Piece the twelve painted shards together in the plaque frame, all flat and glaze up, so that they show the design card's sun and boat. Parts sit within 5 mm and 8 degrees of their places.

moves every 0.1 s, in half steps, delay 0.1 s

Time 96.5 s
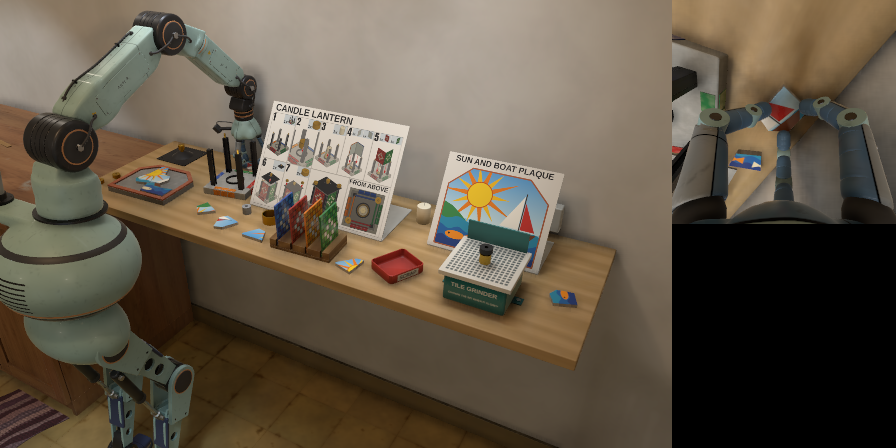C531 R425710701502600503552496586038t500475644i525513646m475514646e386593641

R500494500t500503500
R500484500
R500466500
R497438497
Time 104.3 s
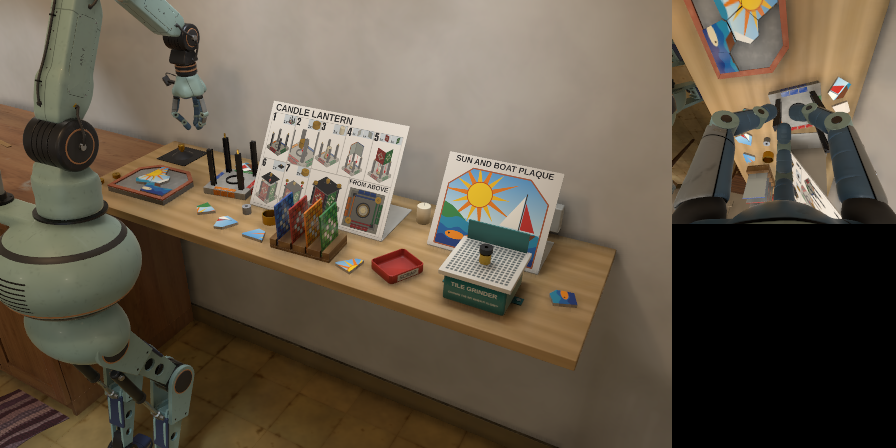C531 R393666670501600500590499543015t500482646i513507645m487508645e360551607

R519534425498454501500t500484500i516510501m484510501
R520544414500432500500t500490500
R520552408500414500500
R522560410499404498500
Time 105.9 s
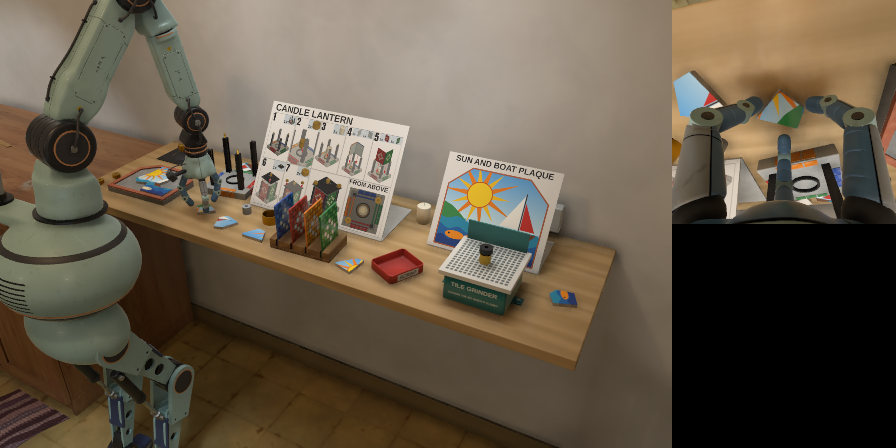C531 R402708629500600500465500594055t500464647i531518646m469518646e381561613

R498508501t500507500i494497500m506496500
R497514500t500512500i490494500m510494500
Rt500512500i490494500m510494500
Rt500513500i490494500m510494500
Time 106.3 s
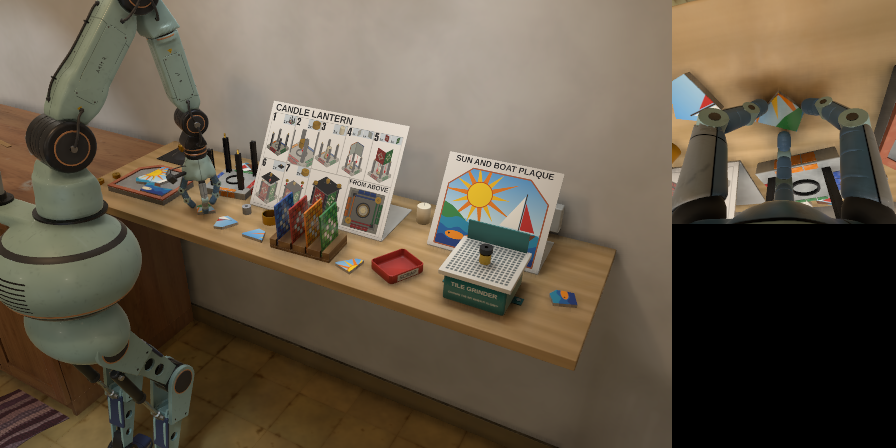C531 R402709629500600500465500594040t500473647i525514647m475514647e381562614

R500502500t500501500m504497500
R500502500t500503498i496498498m504498498
R500502500t500505496i494497496m506496496
R500500500i494497496
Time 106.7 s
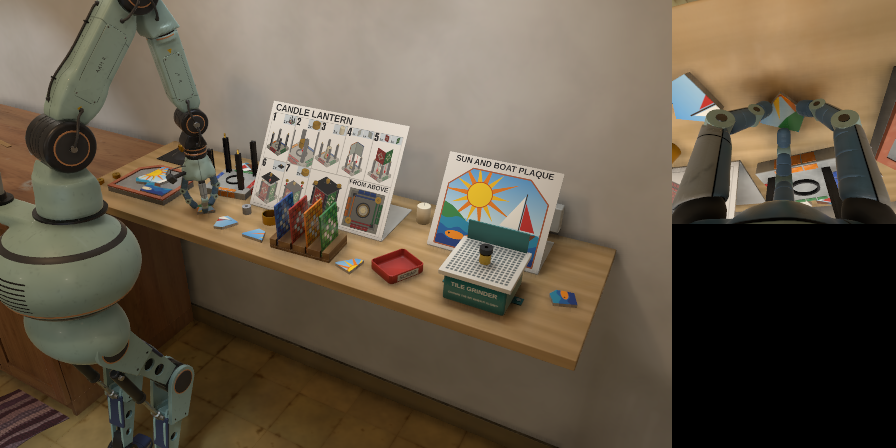C531 R402709629500600500465500594032t500477647i522512647m478512647e381562614

R500496500t500504498i493496496m507496496
R500492500t500504499i491496497m509496497
R497476503i491496497m509496497
R491458508500494500500
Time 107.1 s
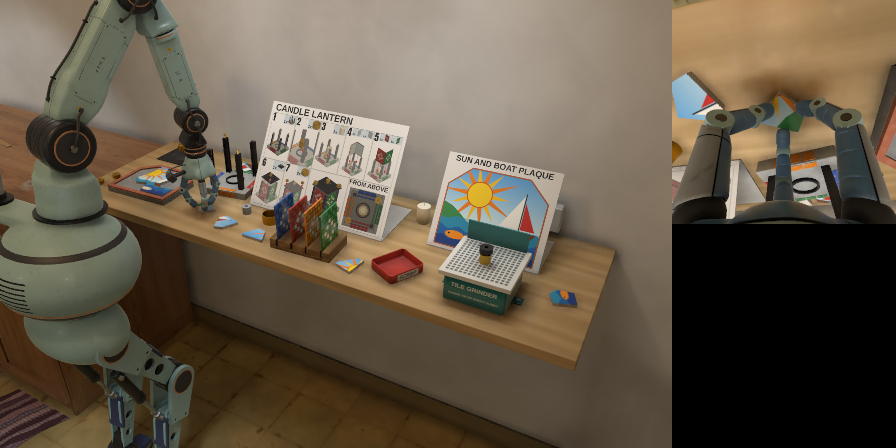C531 R402708629500600500465500594031t500479645i522511646m478512646e381562613

R471442521500476500500
R451434538500456500500t500505498
R431446554500432500500
R418462565500412500500
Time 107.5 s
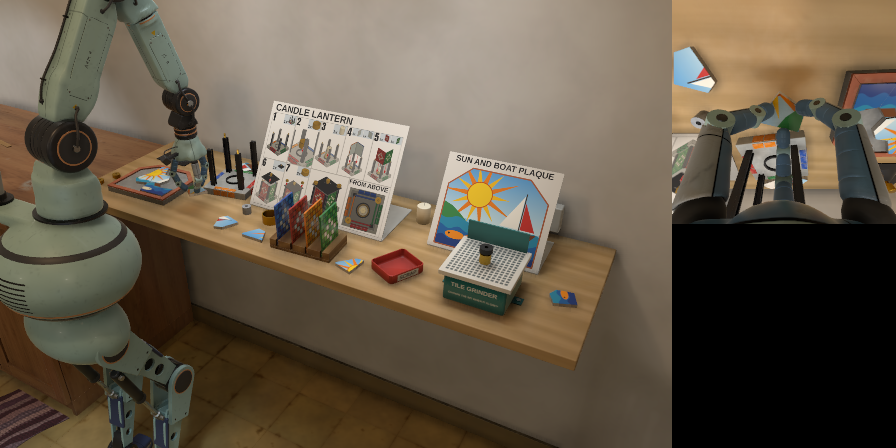C531 R394695635500600500444500583031t500479646i522511646m478511646e370554608

R412476570498402501500
R412486572498402501500
R412494572501402502500
R409500572501400502500
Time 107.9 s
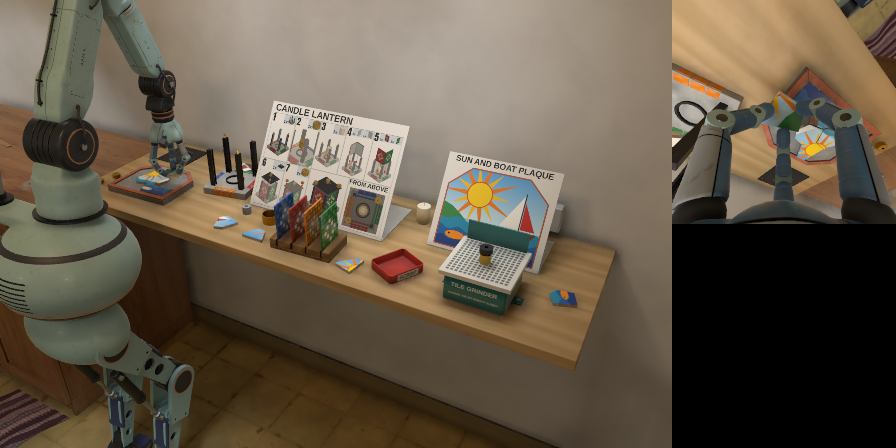C531 R375690651501600499403501525031t500479646i522511646m478512646e360552609

R411504571501402502500
R409508572501402502500
R412514572501406502500
R417522569500414503500
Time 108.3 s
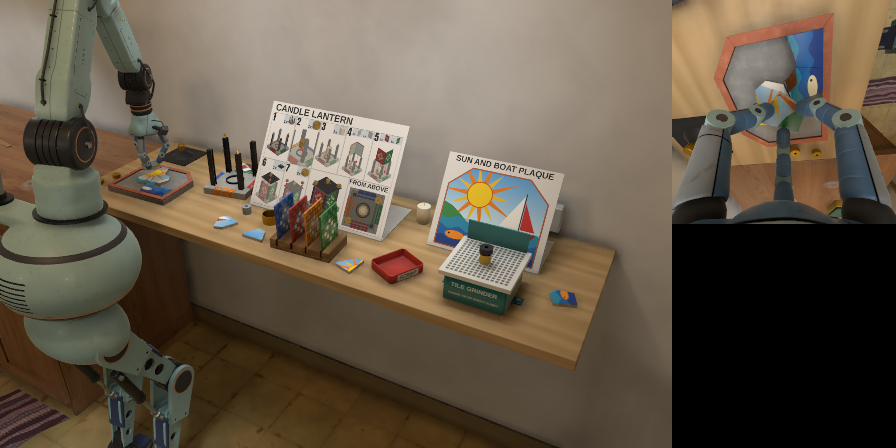C531 R356691666501600500411501454031t500479646i522511646m478512646e353555617

R430532557500438503500
R445540543501464502500
R468538527501484502500
R485532513501496502500
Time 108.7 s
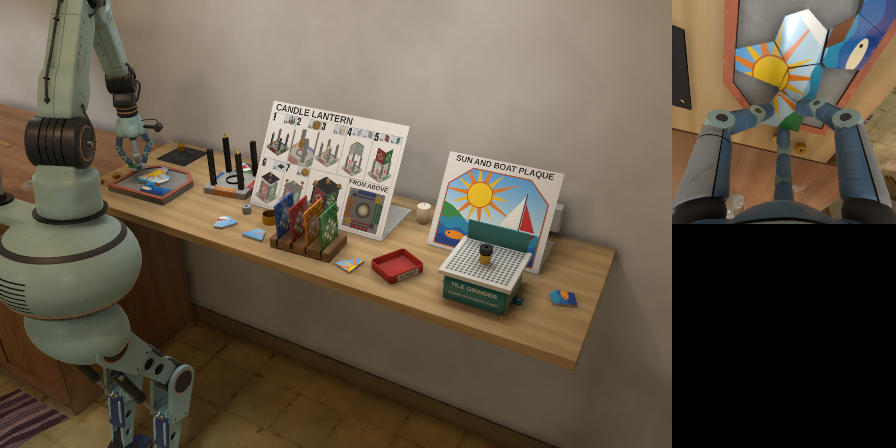C531 R343698678501600499436500423031t500479646i522511646m478512646e347562628

R495520504
hold
hold
hold
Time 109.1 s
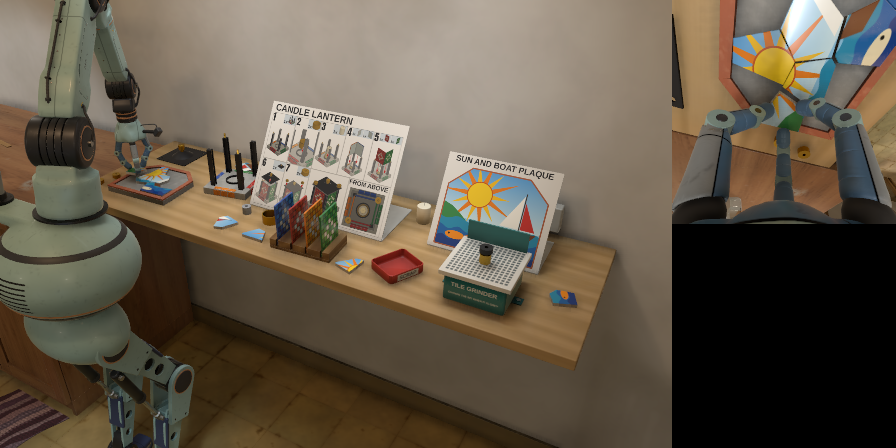C531 R342702678500600500437500423031t500479646i522511646m478512646e346565632

hold
R501502502500502500500
R501504502500504500500
R500508500
R500510500
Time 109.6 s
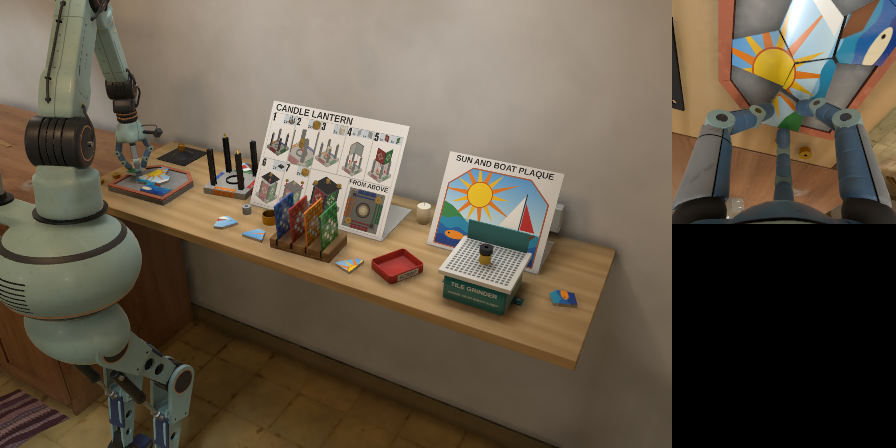C531 R342702679500600500435500424031t500479646i522511646m478512646e346565632

R502508499
R502504499
R502504499
R500504497
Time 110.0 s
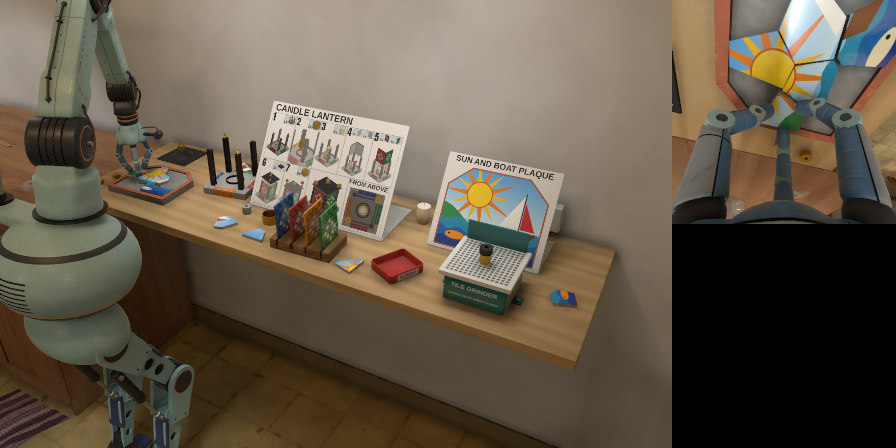C531 R342704678500600500435500424031t500479646i522511646m478512646e346566633

R497504497500502500500
R495502497
hold
hold
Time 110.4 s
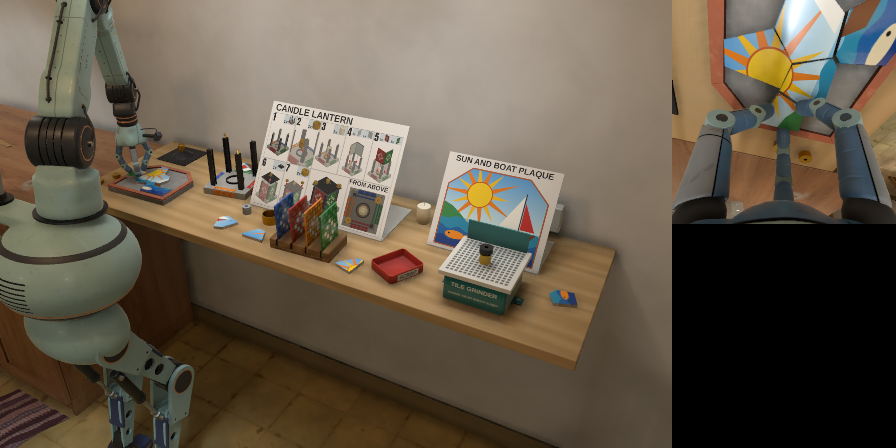C531 R341705678500600500435500424031t500479646i522511646m478512646e346566634

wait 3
Rt500503499i492497497m507497497
Rt500497500i498501499m502500499
Rt500491501i504504500m495504500
Rt500489501i506506500m493505500
Ri507505501m493505501
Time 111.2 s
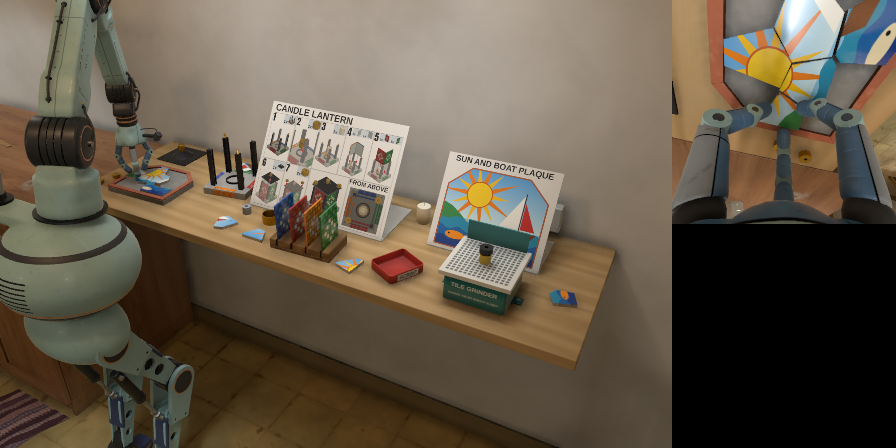C531 R341705678500600500435500424037t500473646i523513646m477513646e346566634

Rt500496500i504503500
Rm499501500
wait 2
R500498500
R500488500
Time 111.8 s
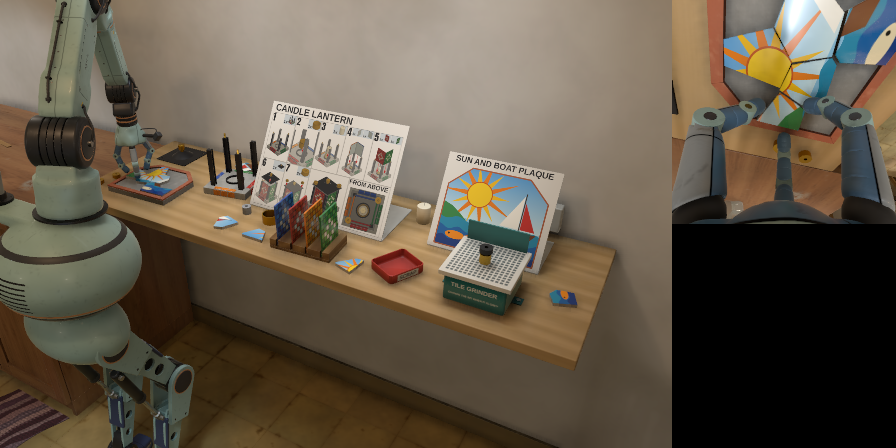C531 R341705678500600500435500424049t500467646i529517646m472516646e346566634

R500470500
R502446496
R509418492500502500500
R523400484500506500500
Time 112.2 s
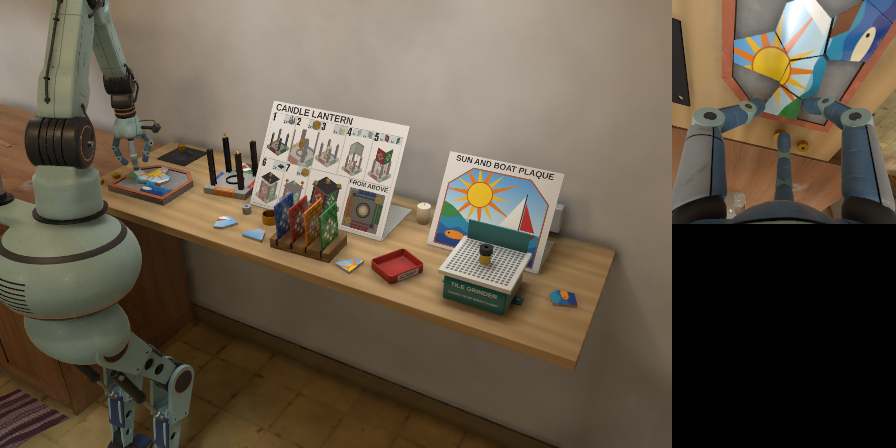C531 R342696677500600500434500424049t500467646i529517646m472516646e346562629

R540396470500510500500
R561416455500514500500
R583450440498516501500
R596478431497520500500
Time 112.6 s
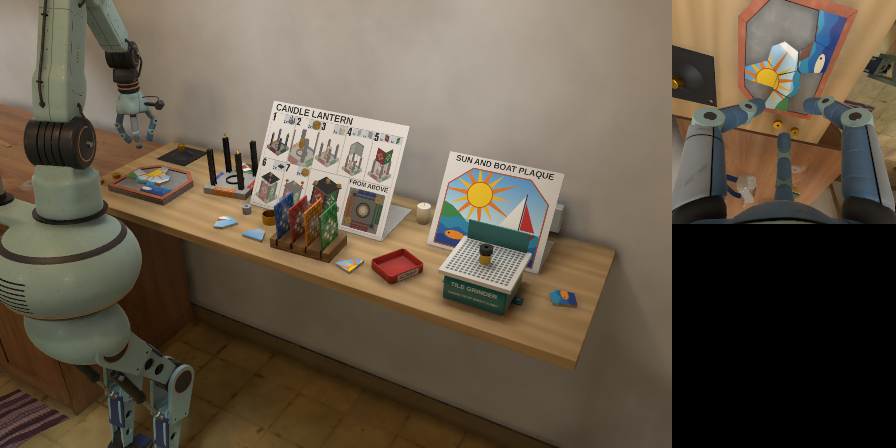C531 R352676670500600501428501430050t500467646i529517646m472517646e349551610

R602494426497524500500
R602500426499524498500
R602502426499524498500
R603502423499524498500
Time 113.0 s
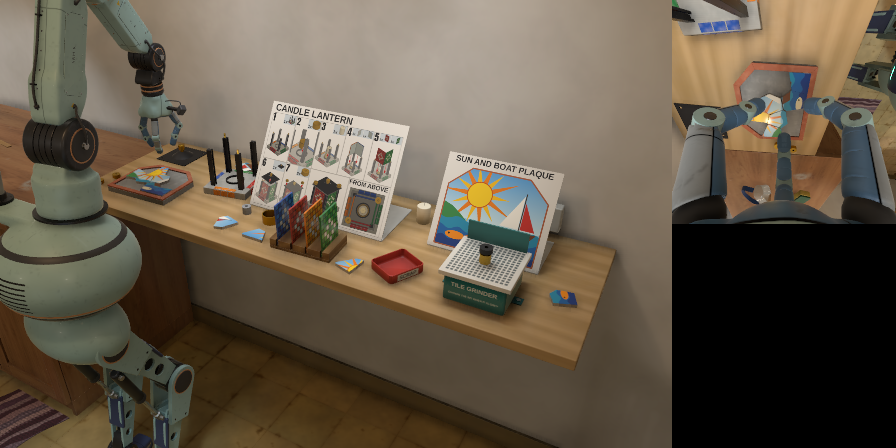C531 R374674654499600501417500444050t500467646i529517646m472517646e353547599

R602502426497524497500
R602502426497524497500
R604502425499524498500
R605502424499524498500
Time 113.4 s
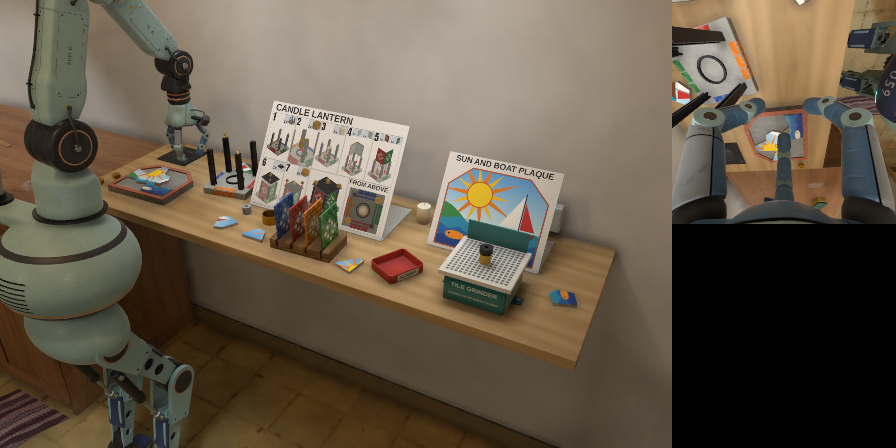C531 R396674637499600501409499459050t500467646i529517646m472517646e357546593

R604502425497524497500
R602502426497524497500
R604500425497524497500
R607500425497526497500
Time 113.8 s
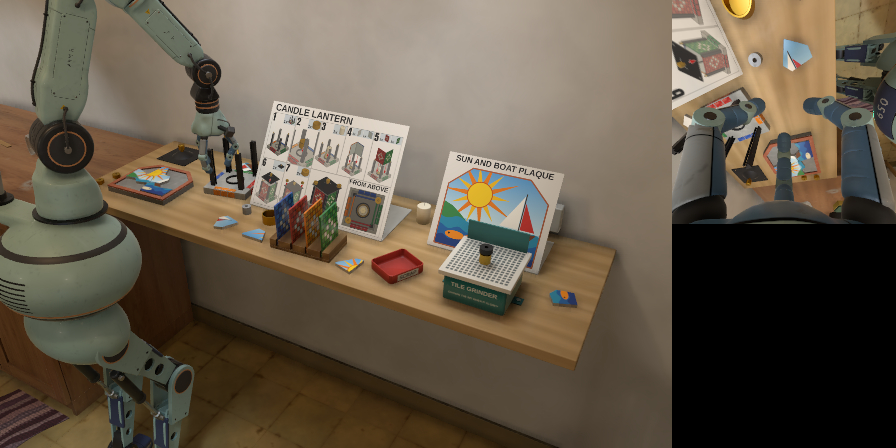C531 R418674620499600501403499477050t500467646i529517646m472517646e364547592

R605502426499524498500
R604502425499524498500
R602502426497524500500
R604502425496524498500
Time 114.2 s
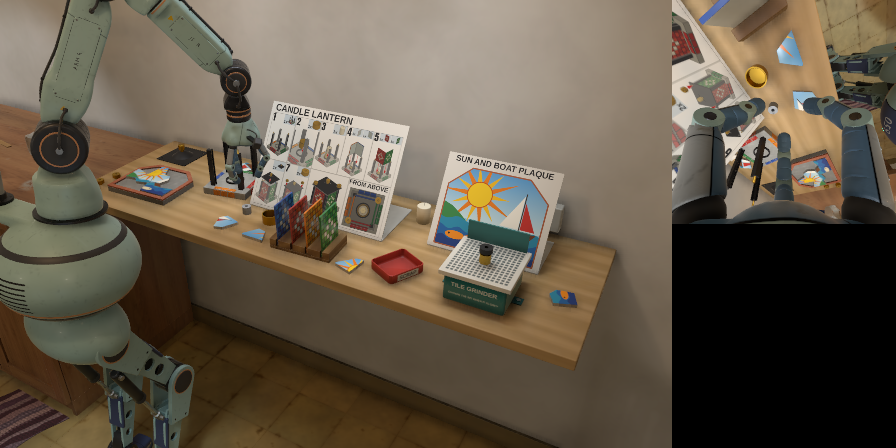C531 R440674604499600501400499495050t500467646i529517646m472517646e377551590

R605502424497524497500
R605502424499526498500
R605502426499526498500
R607502425499524498500
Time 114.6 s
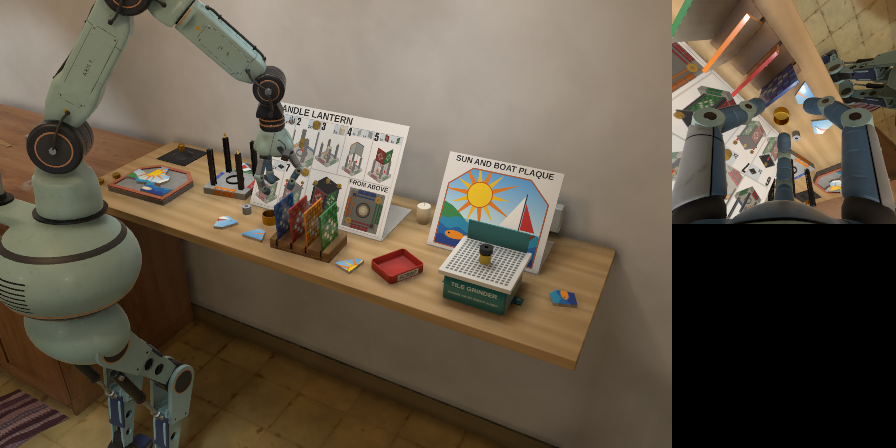C531 R462674587499600501401499514050t500467646i529517646m472517646e391557585

R605500424499524498500
R605502424499524498500
R602504426499524498500
R596520431499522498500
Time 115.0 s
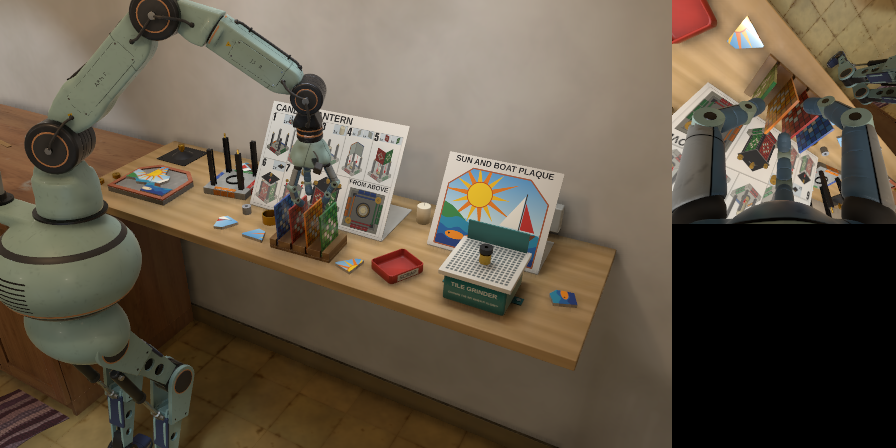C531 R485675570499600500405499531050t500467646i529517646m472517646e407568578

R586550437499518498500
R569580451500514497500
R544600469500510497500
R524604482
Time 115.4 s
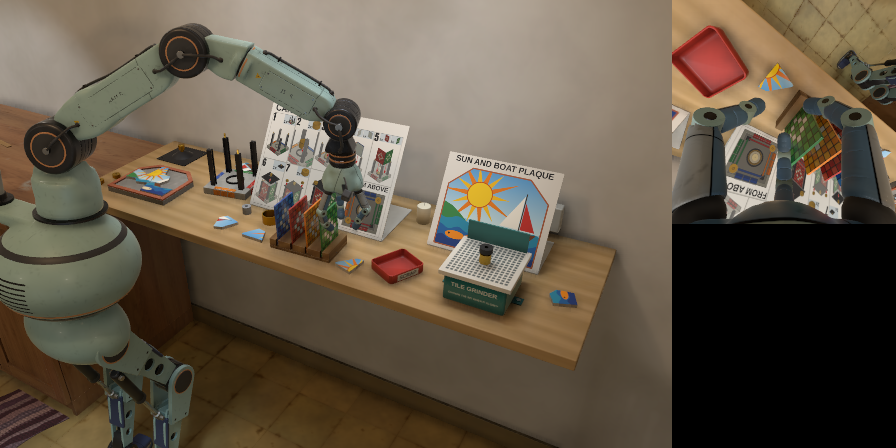C531 R501687558499600501410499543050t500467646i529517646m472517646e421585570

R511590494497502497500
R504568499
R500548500
R500530500
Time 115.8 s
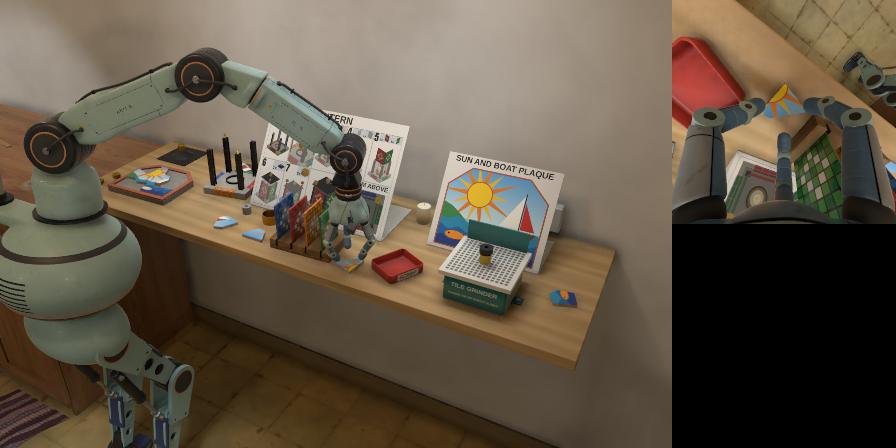C531 R503704556500600500410500545050t500467646i529517646m472517646e428598568

hold
hold
hold
hold
hold
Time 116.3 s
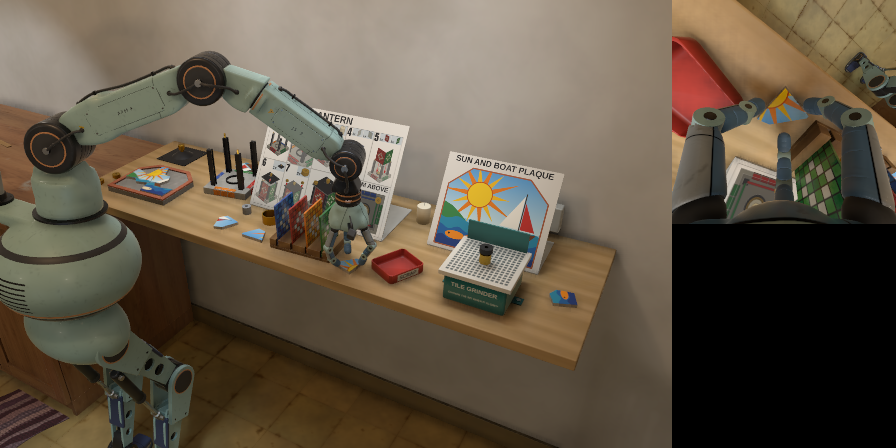C531 R503707556500600500410500544050t500467646i529517646m472517646e429599568

R497512500t500511500i490494500m510494500
R497522500500502500500
R497518500t500512500i490494500m510494500
Rt500511500i490494500m510494500
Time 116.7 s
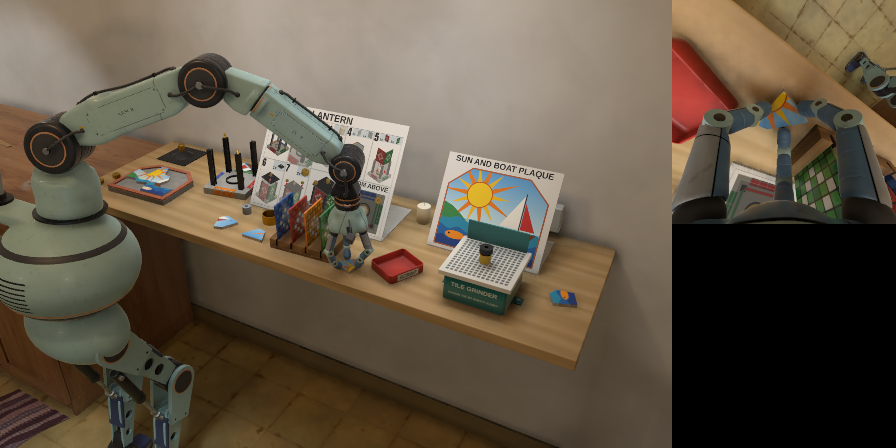C531 R503710556500600500411500545031t500477647i521512647m479512647e429601568

Rt500502499i498498499m503498499
Rt500504497i495497496m506496496
R500504500501500502500t500508496i490494495m511494495
R500500500t500510497i489494496m512493495
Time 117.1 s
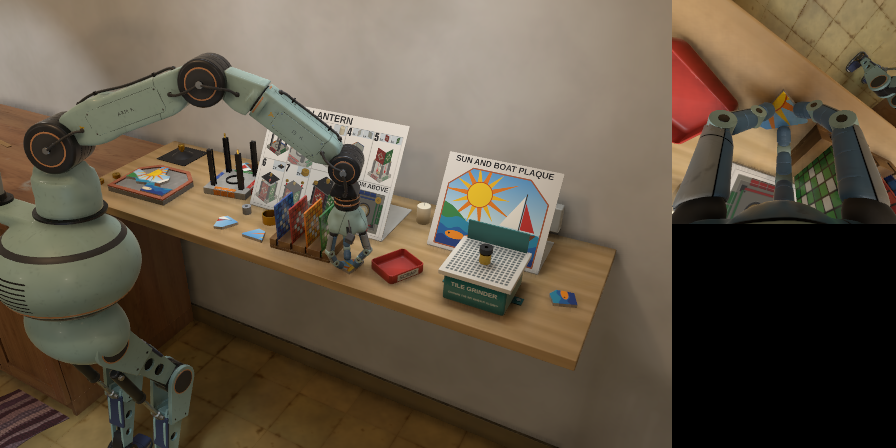C531 R503710556500600500411500545026t500479646i519510646m481511646e429600568

R500498500i488494496m513493495
R500492500
R500476500
R500454500
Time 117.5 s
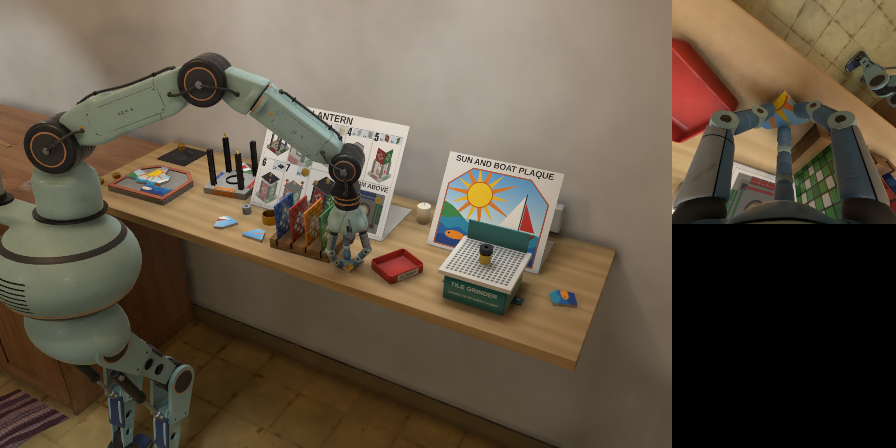C531 R503708556500600500411500545025t500480647i518511647m482511647e429600568

R498426501
R495400504
R483386511
R469386523
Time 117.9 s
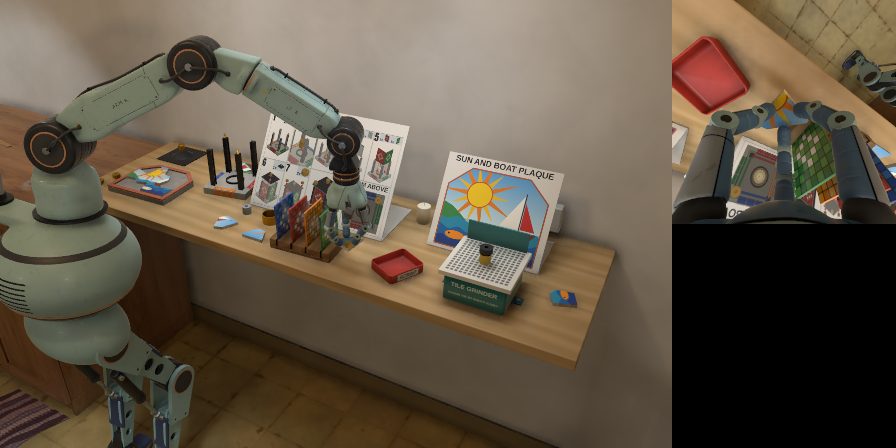C531 R502691557500600500411500545025t500480647i518511647m481511647e425591568

R447402543
R426432561
R409464575
R401488581
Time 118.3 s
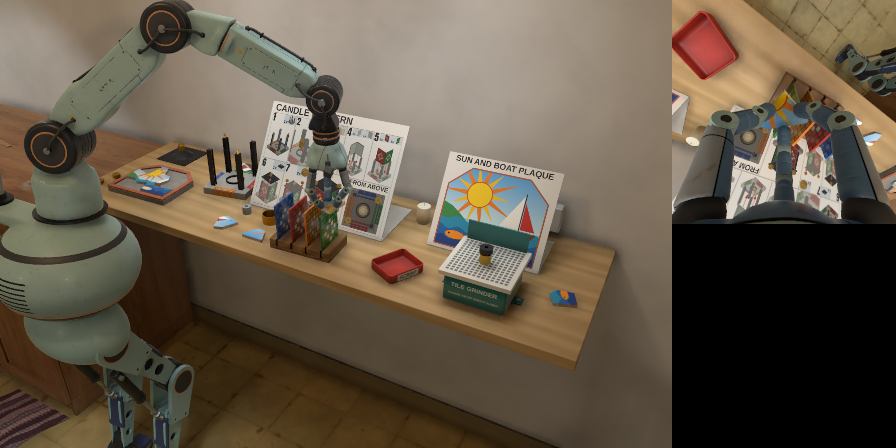C531 R489672567501600500411501545025t500480647i518511647m481511647e412574574

R400500583
R400502583
R400500580
R400500580
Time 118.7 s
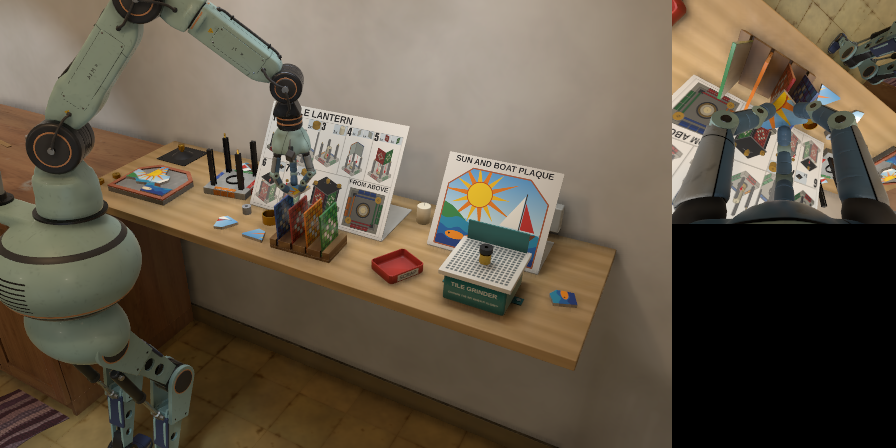C531 R468672585501600500411501545025t500480647i518511647m481511647e397561583

R400502583
R401502581501498502500
R400500583
R400500583
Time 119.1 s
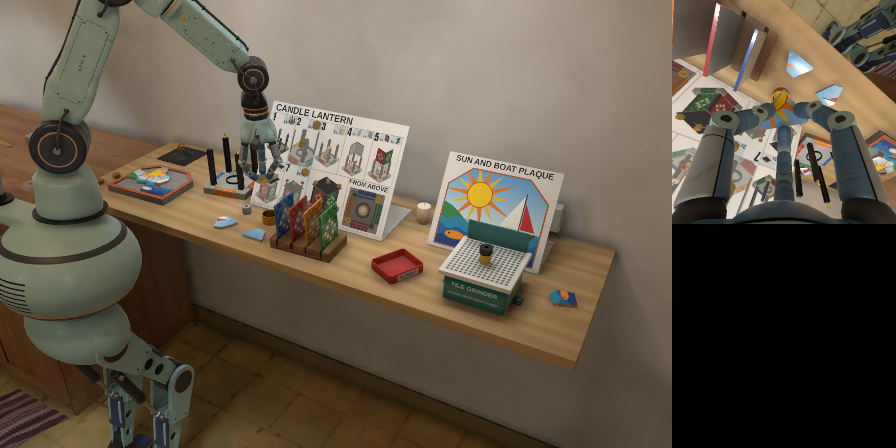C531 R446672604501600500410501544025t500480647i518511647m481511647e382553589

R403500580
R401500581
R401500581
R400500583
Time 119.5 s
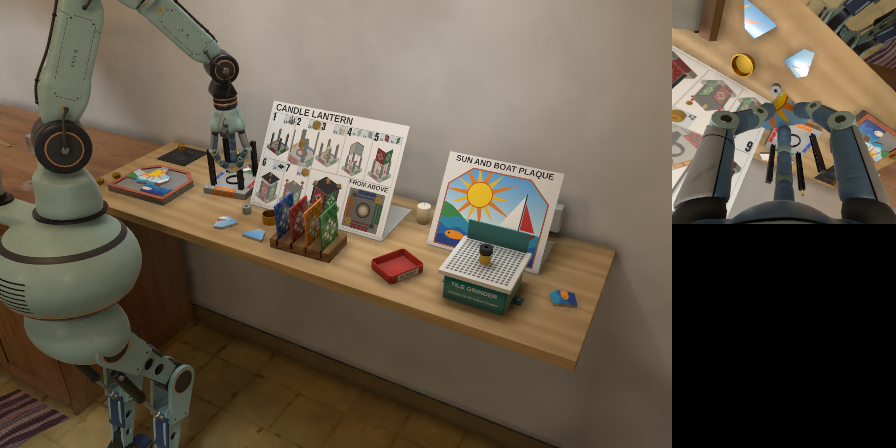C531 R425672621501600499410501544025t500480647i518511647m481511647e369549593

R398500584
R400502583
R402500583
R401500584
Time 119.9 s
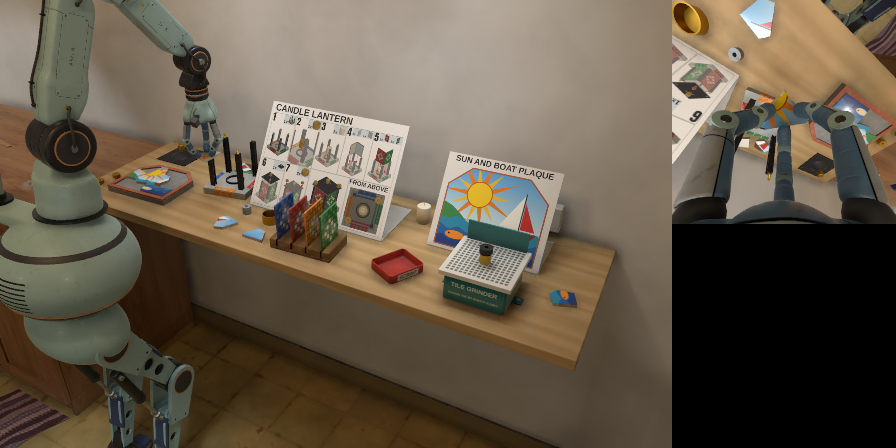C531 R404672639501600499410501544025t500480647i518511647m481511647e361547595

R401500584
R401500584
R401500584
R400500583
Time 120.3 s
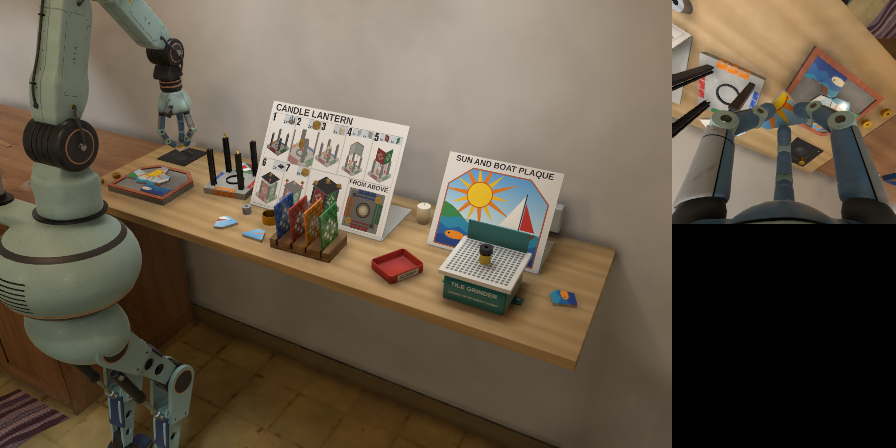C531 R383672657501600499410502544025t500480647i518511647m481511647e356548599

R401500584
R401504584
R409526578
R415552573
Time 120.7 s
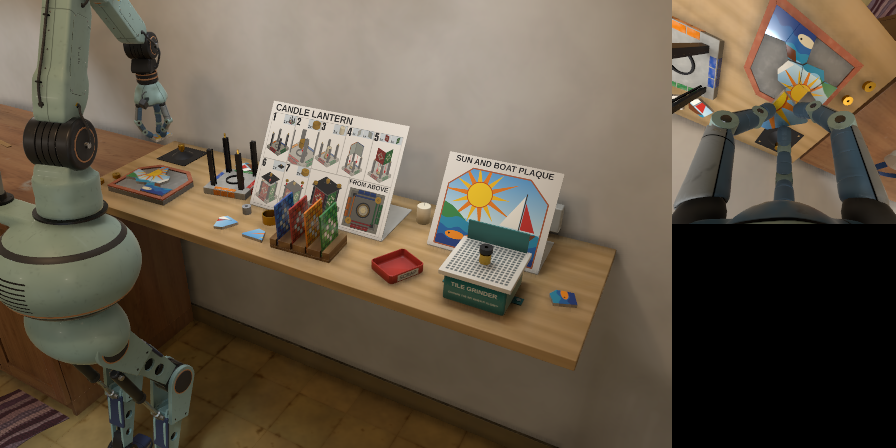C531 R361672675501600500410501544025t500480647i518511647m481511647e352551609

R436580555
R460600536
R480596519
R490582510
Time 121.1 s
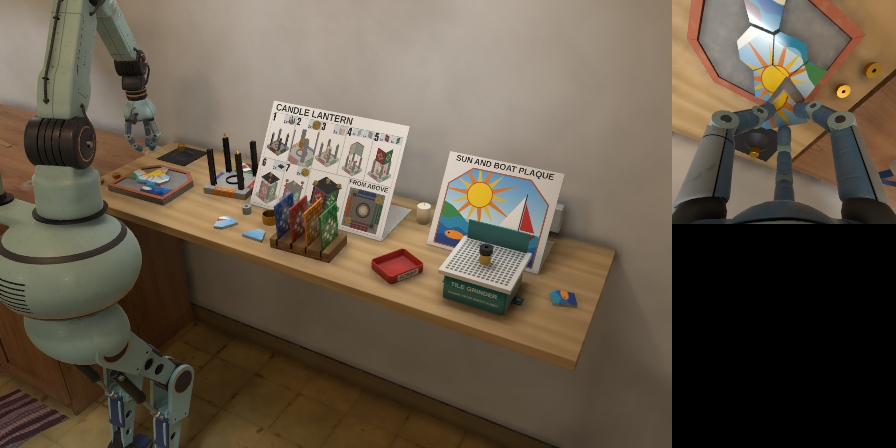C531 R350690685501600499410501544025t500480647i518511647m481511647e349560626

R497560505
R500540503
R501520502
hold
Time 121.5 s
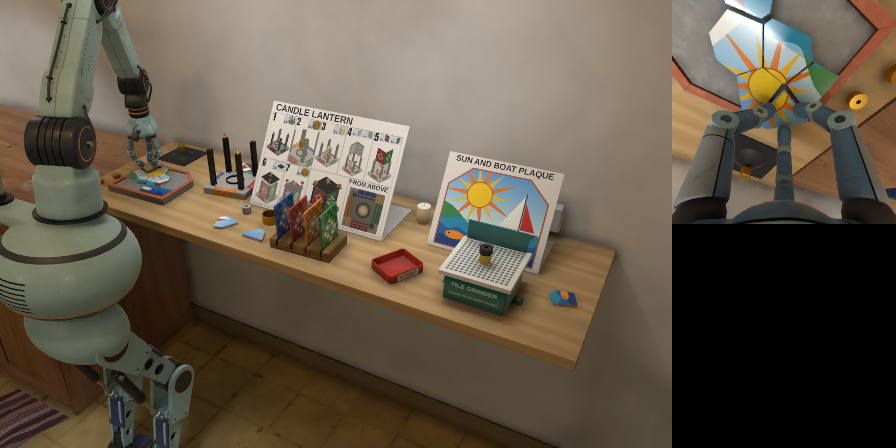C531 R349702686500600500410500544025t500480647i518511647m481511647e349567634

hold
hold
hold
R500502500500494500500
R499504498500490500500
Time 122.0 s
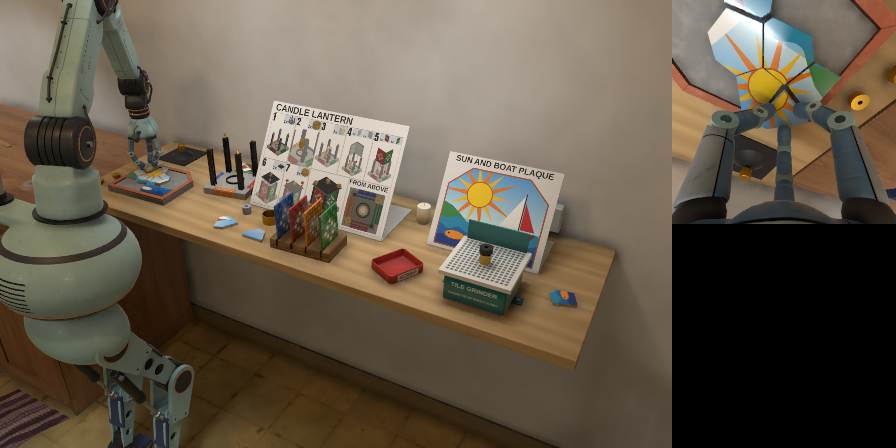C531 R349702686500600500410500544025t500480647i518511647m481511647e349568635

R499506498
R500508500
R502506499500498500500
R502504496
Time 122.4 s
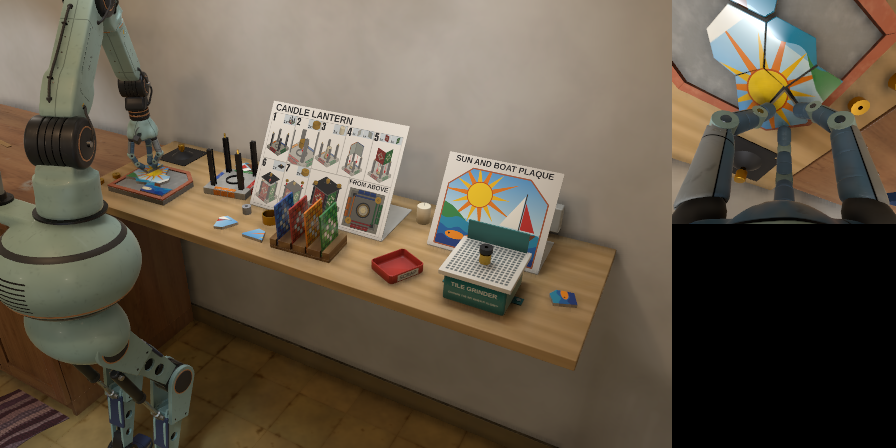C531 R349703686500600500408500540025t500480647i518511647m481511647e349569636

R502504496
R500506497
R498506501
R497502503500502500500
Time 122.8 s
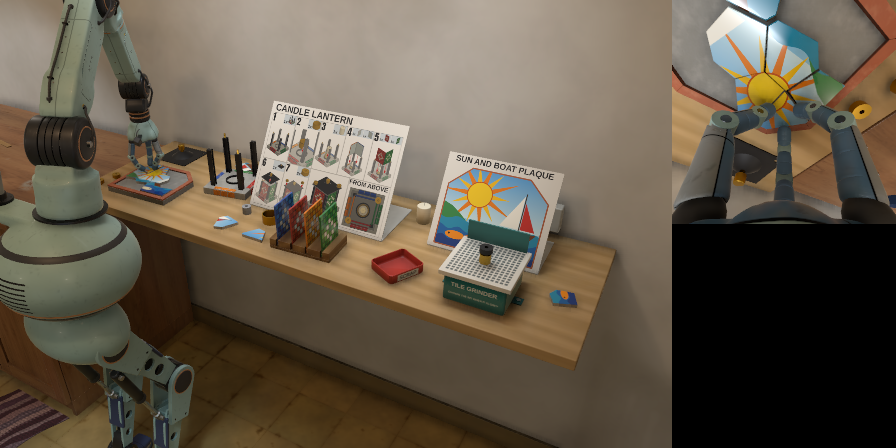C531 R349705685500600500408500540025t500480647i518511647m481511647e349569636

hold
hold
R501500502
hold
hold
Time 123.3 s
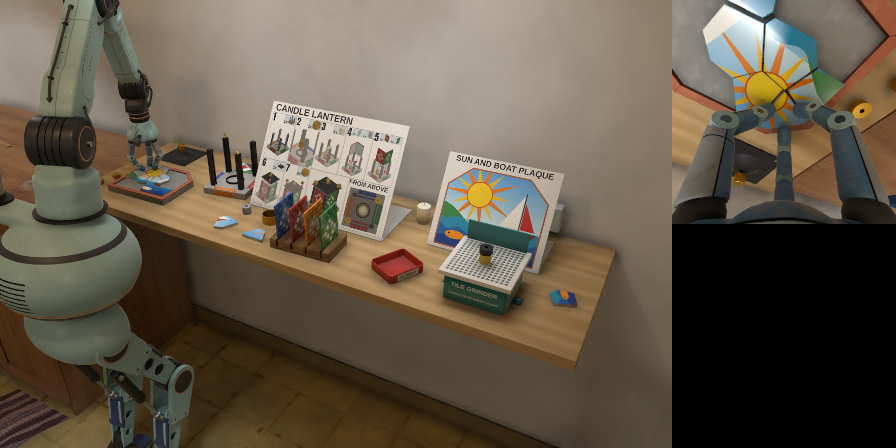C531 R349705686500600500408500540025t500480647i518511647m481511647e349569636

hold
Rt500508497i491494495m511493495
Rt500502498i497498497m504497497
Rt500494499i504502499m497501499
Rt500492500i507504500m494503499
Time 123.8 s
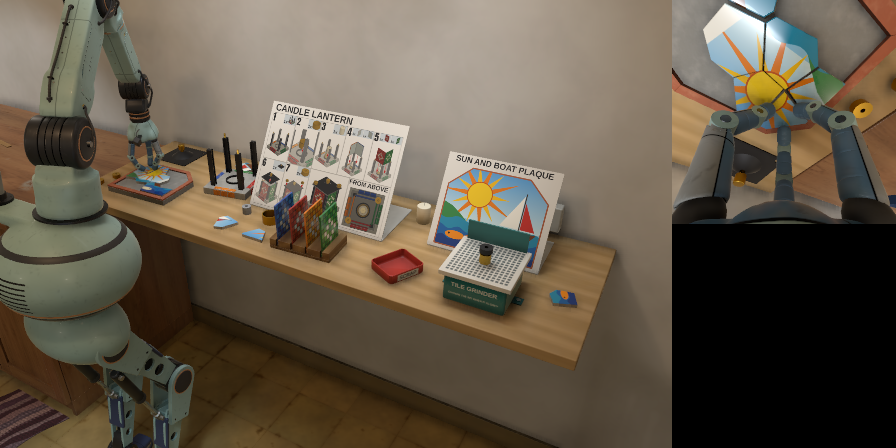C531 R349705686500600500408500540025t500480647i518510646m481511647e349569636

Rt500492501i507504501m494504500
Rt500496500
Rt500499500m499501500
hold
hold
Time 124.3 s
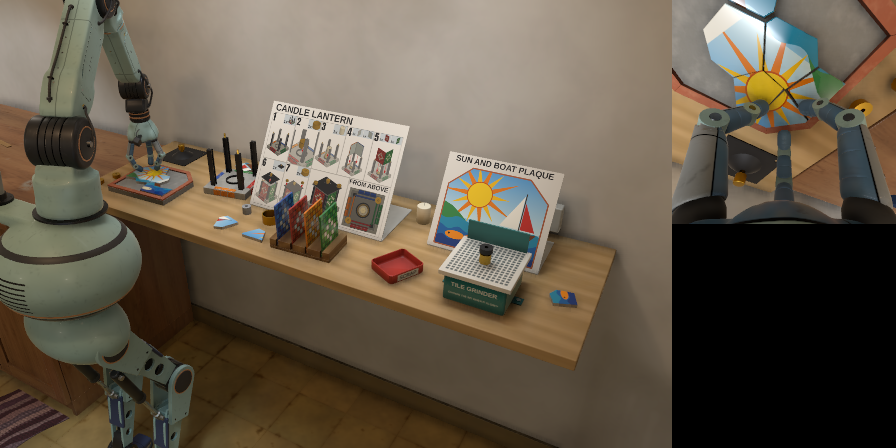C531 R349705686500600500408500540040t500472647i524514647m476514647e349569636

R500498500
R500488497
R505470493
R519454479
R540442457
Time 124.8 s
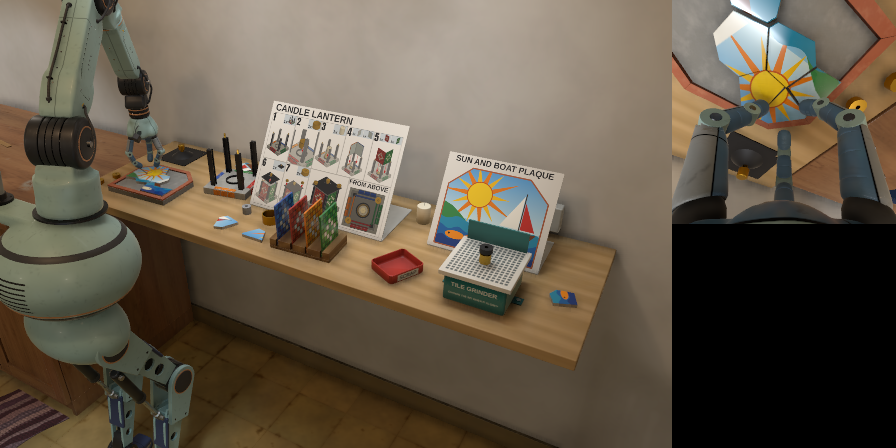C531 R350700685500600500408500540040t500472647i525514647m476514647e349567634

R559440436
R571448423
R580458418
R588464418
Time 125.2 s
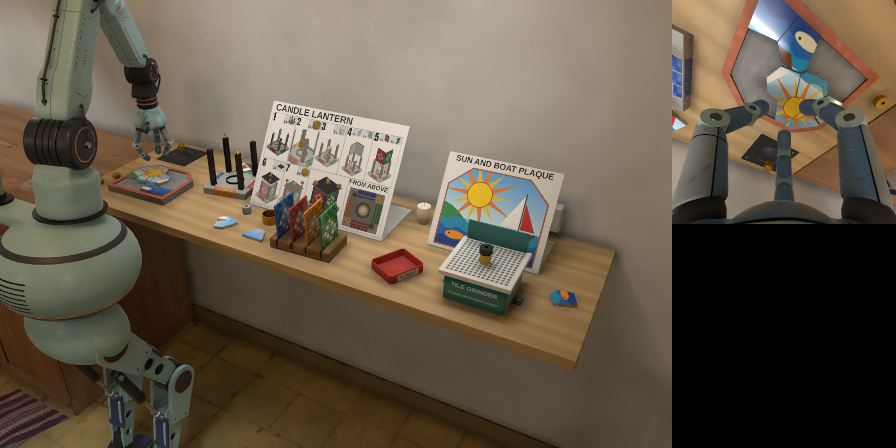C531 R363688670500600501408500540040t500472647i525514647m476514646e354557620

R592468419
R596472424
R602474426
R606476434
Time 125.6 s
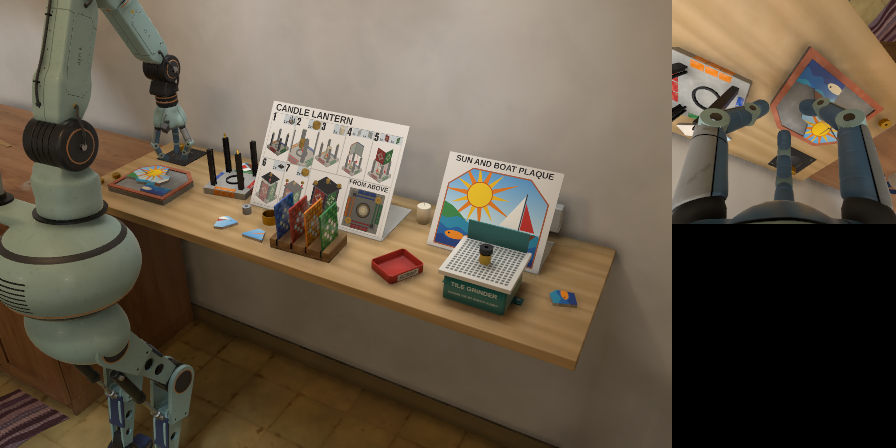C531 R383681653499600501409499540040t500472647i525514647m476514646e358550605

R611478440
R615482447
R616482452
R612484457
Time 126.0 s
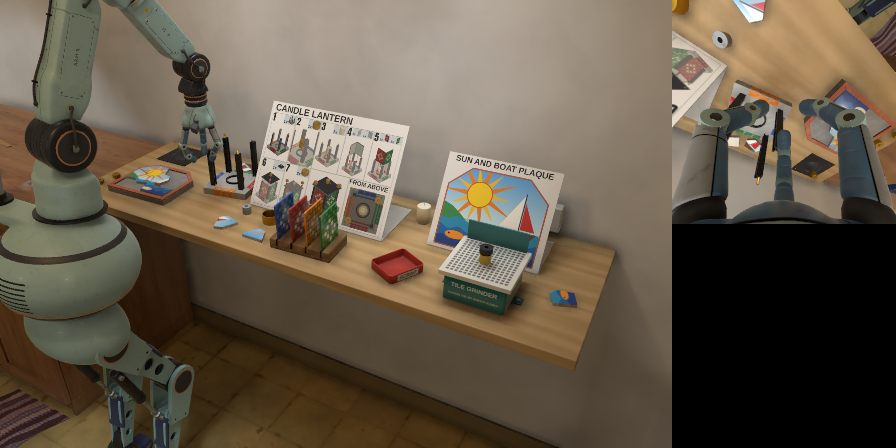C531 R407676640499600501409499540040t500472647i525514647m476514646e363549599

R603488465
R586490473
R567492481
R548494486
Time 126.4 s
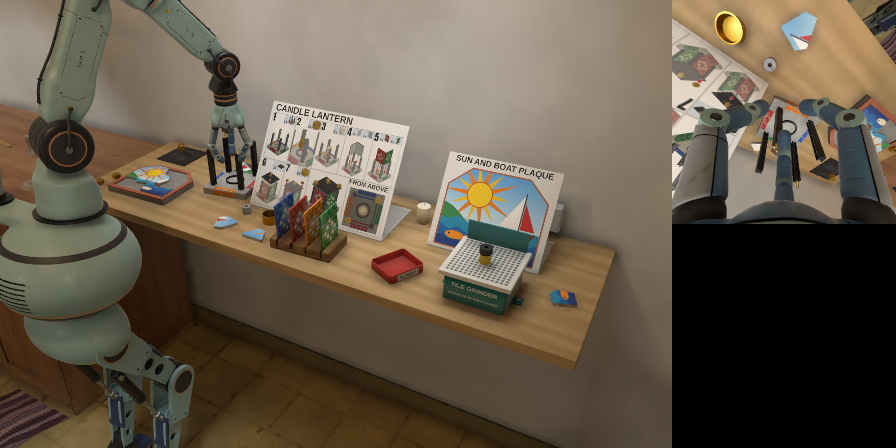C531 R427673632499600501409499540040t500472647i525514647m476514646e372551598

R529498491
hold
hold
R500500500
